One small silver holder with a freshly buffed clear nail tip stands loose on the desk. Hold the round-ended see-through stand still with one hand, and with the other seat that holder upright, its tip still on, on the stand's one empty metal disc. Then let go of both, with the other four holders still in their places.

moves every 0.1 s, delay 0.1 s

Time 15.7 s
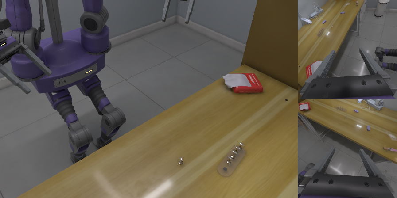C541 R420617406568568472460502408080e373552525 L523607488475565428409509540080e437550551

hold
R504501499 L501501496500499500500
R510503497499500499500 L504503489499498500500
R522507494499501498500 L508508476499495501500
R536511491498501497497 L512513462499491501496
R543513488498501496500 L514515455498489501500
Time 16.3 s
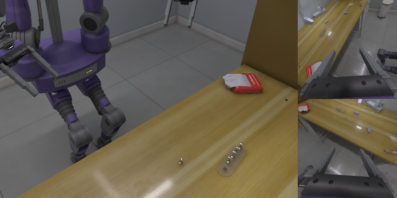C541 R429620404569565470459502409077e370551521 L527611478480564426406508532080e440551551

R544514487498502496492 L515515453497489501483
R544514488497502496500 L516516453497489501500
R544514488497502496492 L516516453498489501486
R543514487498502496500 L516516454498489501500
R543515486498501495492 L516517454498489500487
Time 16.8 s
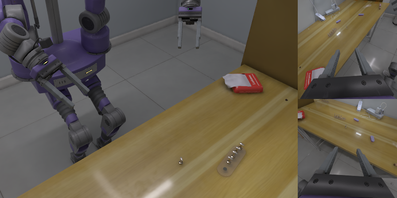C541 R451627398573559465456501410061e369550509 L534619454493561421401507514049e448552548

R543515487497501495500 L516518454498489500500
R543515487497502496492 L516518454497489501486
R543515486498502496500 L517519455497489501500
R542516485498501496491 L517520456498489501487
R542516485498501496500 L516520456498489501500
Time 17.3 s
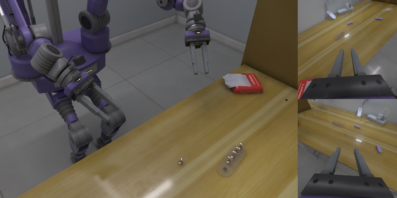C541 R475636390576552461454501411038e378552491 L543629429508557419400505494016e459557539

R542517486497502496494 L516520456498489501489
R541517485497502496500 L517521457498489501500
R540517484498501496500 L517523457498489501500
R540519483498501496500 L517524458498489500500
R539519483498502496500 L518525460498489500500
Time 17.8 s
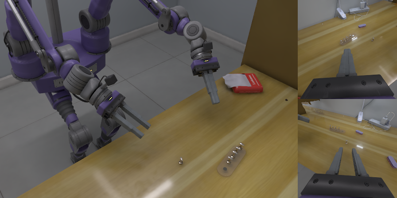C541 R498645381579544457452500412030e392561474 L552641405523555420404502474000e469567525

R534517484498502496500 L516523465498490501500
R527515486498501497500 L513520472498492501500
R519511490 L509514481498494500500
R511507494499500499500 L506509489499496500500
R505503497 L503505495500498500500
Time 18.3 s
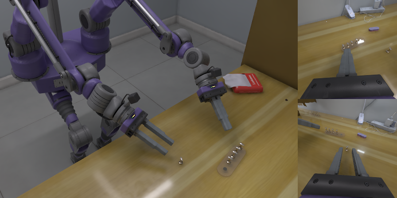C541 R514653374580538454450500413030e404573464 L560651389535552422409500459000e475581513

R502501499
hold
hold
L501503497
L503507493
L505510488
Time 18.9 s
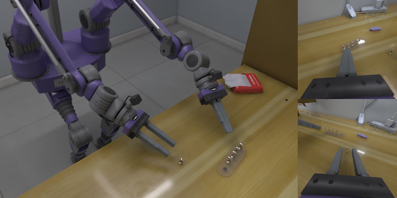C541 R515654373580538454450500413030e405574463 L560653388535553423409500459000e476583511

L505512486
L505513488
L505512490
L503510493
L502508495
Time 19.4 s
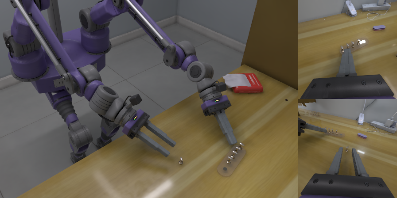C541 R515654373580538454450500413030e405574463 L563659382535553423409500459000e479592506

L501505497
L501504498
L501504499
hold
hold
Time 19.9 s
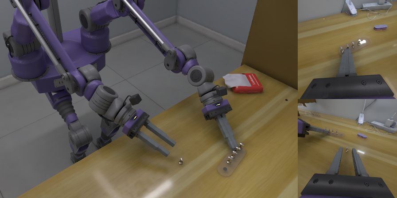C541 R515654373580538454450500413030e405574463 L563661380536552422409500458000e480594505

R504503498
R507507496
R511510493
R513512492500501500500
R512513493
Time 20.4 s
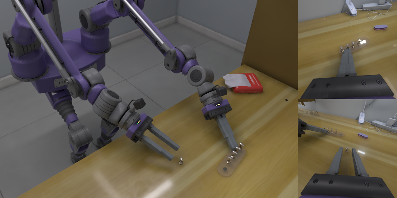C541 R518657371580538453450500414030e408577461 L563661380536552422409500458000e480594505

R510511495
R508509496
R506507496500500500494
R504505497
R503503498
